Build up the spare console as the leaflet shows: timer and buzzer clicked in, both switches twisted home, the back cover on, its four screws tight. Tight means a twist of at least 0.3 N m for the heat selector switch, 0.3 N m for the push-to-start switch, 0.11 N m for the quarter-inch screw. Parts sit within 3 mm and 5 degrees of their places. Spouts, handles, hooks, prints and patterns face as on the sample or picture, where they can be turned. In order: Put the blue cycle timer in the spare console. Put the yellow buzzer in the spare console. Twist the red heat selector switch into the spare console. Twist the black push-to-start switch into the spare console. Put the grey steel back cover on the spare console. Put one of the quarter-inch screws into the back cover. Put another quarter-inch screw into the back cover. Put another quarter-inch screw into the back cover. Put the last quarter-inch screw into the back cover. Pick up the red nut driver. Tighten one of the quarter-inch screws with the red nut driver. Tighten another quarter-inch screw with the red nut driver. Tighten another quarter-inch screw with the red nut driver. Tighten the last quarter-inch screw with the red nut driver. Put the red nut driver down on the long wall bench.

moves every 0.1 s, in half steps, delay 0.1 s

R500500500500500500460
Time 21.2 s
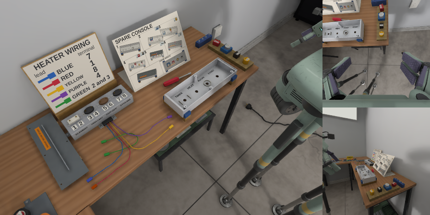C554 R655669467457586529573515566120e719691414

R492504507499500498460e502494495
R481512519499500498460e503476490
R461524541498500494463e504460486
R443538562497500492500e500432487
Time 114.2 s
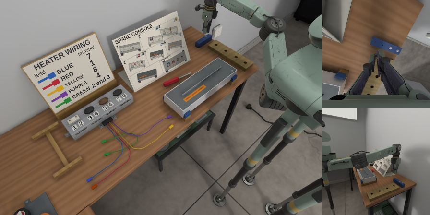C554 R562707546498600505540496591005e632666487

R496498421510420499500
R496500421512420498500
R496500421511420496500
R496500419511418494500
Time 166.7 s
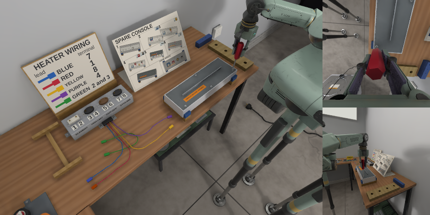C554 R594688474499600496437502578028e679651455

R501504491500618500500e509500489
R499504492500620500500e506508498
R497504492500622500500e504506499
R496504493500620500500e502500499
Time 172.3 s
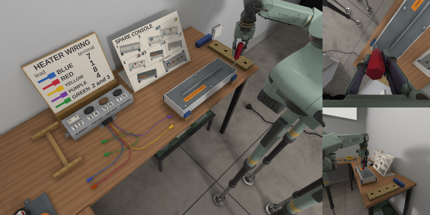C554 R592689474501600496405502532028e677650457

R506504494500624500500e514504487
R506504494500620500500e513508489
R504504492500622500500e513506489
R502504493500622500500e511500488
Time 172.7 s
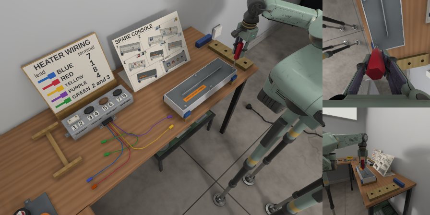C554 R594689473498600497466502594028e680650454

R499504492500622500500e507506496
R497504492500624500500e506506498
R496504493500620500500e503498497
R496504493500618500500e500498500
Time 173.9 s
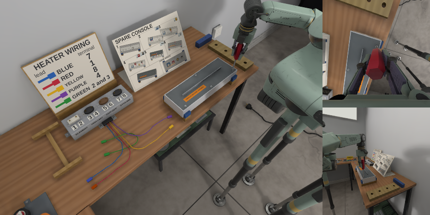C554 R591689470500600503578502437028e678649455

R496502506502602499500e490496508
R498502507500582500500e494500506
R499496504500548500500e496500506
R501488502
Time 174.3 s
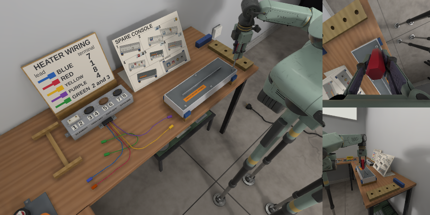C554 R590689472503600502521502402028e675648457

R501488497502478499500e498500501
R501494496502444499500e500518513
R502500495500414500500e504532518
R504500494498392501500e505534515
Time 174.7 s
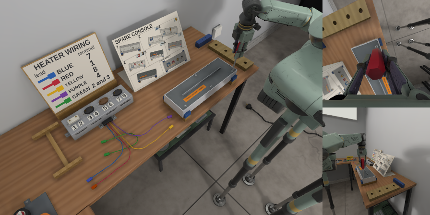C554 R590687471502600504544503410028e675650458

R507500496500384500500e508526506
R507500496500384500500e512516498
R509500497500384500500e512508492
R510500499500382500500e512508492
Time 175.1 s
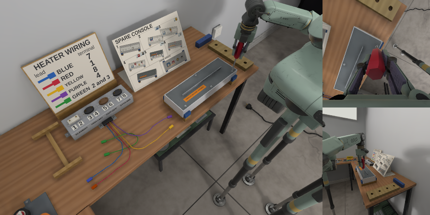C554 R591687470499600504596502473028e677655460

R509500501500382500500e509510495
R508500504500382500500e508504493
R506500506500380500500e506502494
R506500506500380500500e506496492
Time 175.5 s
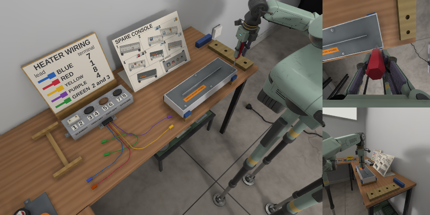C554 R593687471496600501583502555028e679657459

R504500507500378500500e503498497
R503500508502382499500e501492496
R501500508502378499500e497492499
R499500509500382500500e494498506
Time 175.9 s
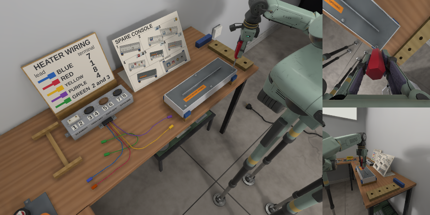C554 R594687472497600498510502599028e680656458

R497500510500382500500e489502512
R496500508500382500500e489500512
R494500506500380500500e488492508
R493500504500382500500e487490506
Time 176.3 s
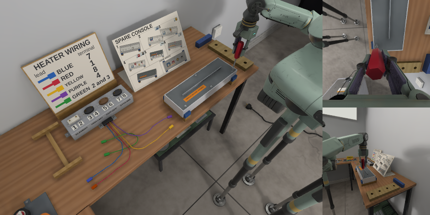C554 R593687474499600496430502571028e678656460

R492500503500382500500e487490506
R492500501500380500500e487488506
R491500499500382500500e487496511
R491500499500384500500e487502513
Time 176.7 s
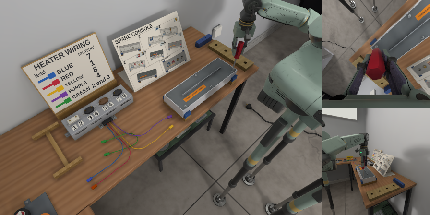C554 R592687474502600497400502492028e675654461

R493500498500400500500e492494503
R494500496500420500500e497498503
R497506497500454500500
R500514500500480500500
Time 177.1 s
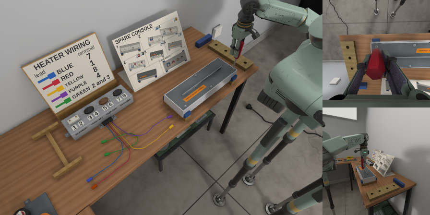C554 R590687474504600499426502432028e673654463

R500512500
hold
hold
hold
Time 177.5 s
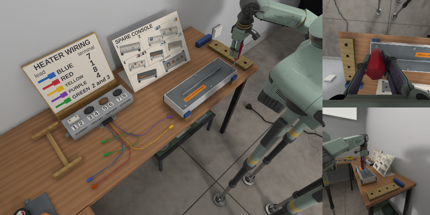C554 R590689474504600499430502429028e673656464

R503504501500524500500
R503504503500548500500e511474475
R503504503500558500500
R503504503500560500500
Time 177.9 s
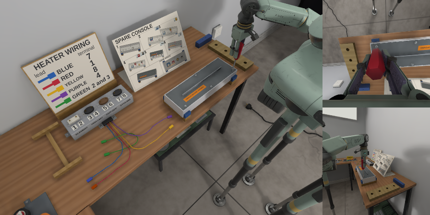C554 R591689474503600498416502446028e674653462

R505504502500560500500e509486484
R505504502500558500500e508500493
R504504501500560500500e508498491
R504504501500560500500e506506498
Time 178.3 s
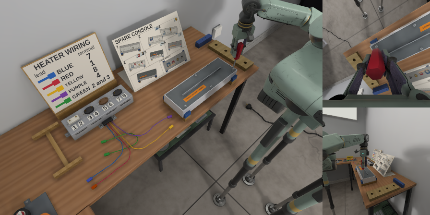C554 R591689474502600497401502485028e676650458

R504504501500560500500
R504504501500558500500e507504496
R504504499500560500500e508510497
R504504499500560500500e506502494
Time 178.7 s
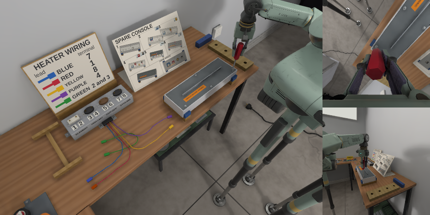C554 R592689474501600496404502527028e677650457

R504504499500560500500e507506496
R504504499500558500500
R498500501500486500500e499496498
hold
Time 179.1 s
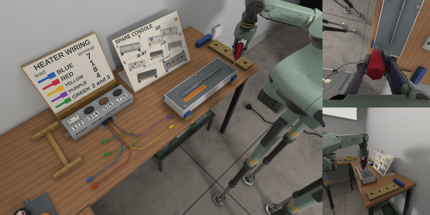C554 R593689474500600496419502558028e678650455

hold
hold
hold
R500484500
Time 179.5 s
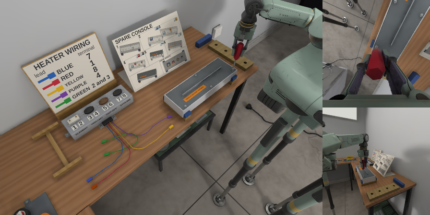C554 R593689474500600496411502545028e678650456

R500474500
R491480492500492500500
R479494482500478500500
R456500464500454500500
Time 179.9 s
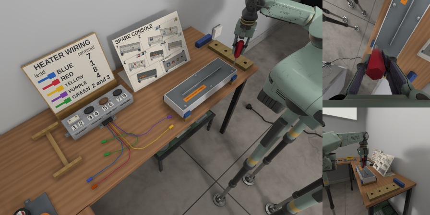C554 R591685473500600496409502541028e677649456

R436500448500434500500
R424500437500422500500e424500562
R420500434500418500500e413496559
R420500434500418500500e404498558
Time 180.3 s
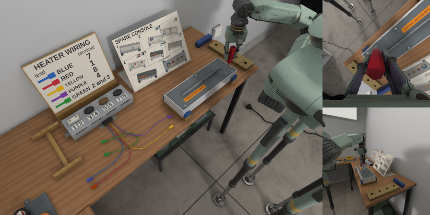C554 R578685462502600497400502494028e665649466

R420500432498416501500e392502556
R424502437497422499500e392504548
R433504445497430499500e398506537
R459506467498460501500e443506519
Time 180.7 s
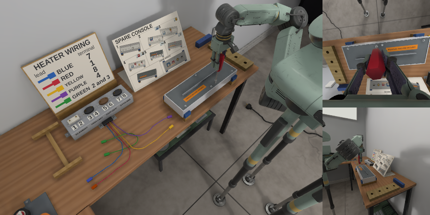C554 R561686448505600499421503439028e643649478

R485506488499486503500
R500506500
R503506501
R503510501
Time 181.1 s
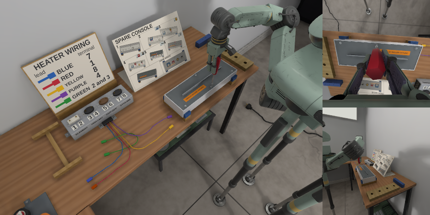C554 R558687445504600499429502429028e635650480

R500512500
R501508502
hold
hold
R503502501502530499500
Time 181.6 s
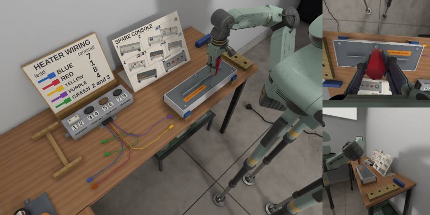C554 R558688445504600498429502429028e636651481

R505502502502564499500
R508502504500592500500e529476480
R508502504499606498500e521496493
R510502503499614498500e521498493
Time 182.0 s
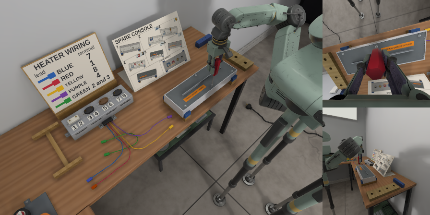C554 R559688446503600497407502463028e640647478

R509502501499616498500e525498492
R509502497500614500500e522498490
R509502495500616500500e518500492
R506502494499618498500e514504497
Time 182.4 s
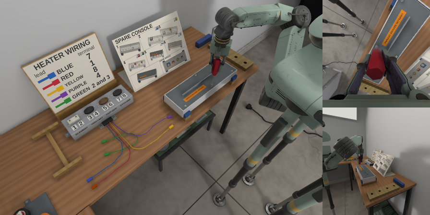C554 R561688446500600495410502544028e645646476

R506502494499614498500e508506499
R504502492500616500500e508502499
R503502490500618500500e506500498
R499502492500618500500e498498501
